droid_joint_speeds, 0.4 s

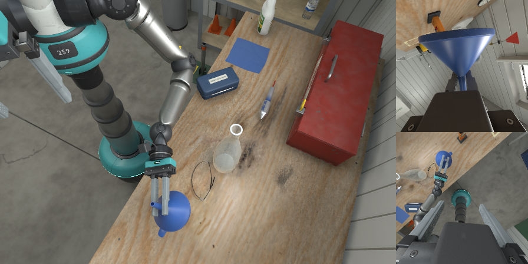R joints 145 -8 -131 37 -23 111 -143, 400 20 557, 0 0 -100, 0 -100 0, 80. L joints 12 35 -34 104 134 20 62, 545 135 196, 97 -26 0, 24 91 34, 18. Torso joints 360. Camera 667 184 871, -41 16 -90, 31 95 2

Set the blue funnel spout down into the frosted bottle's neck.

[0.00, 0.00, 0.00, 0.01, 0.00, 0.00, 0.00, 0.00, 0.37, 0.78, -0.52, 0.41, 0.08, 0.40, -1.05, 1.00, 0.000]
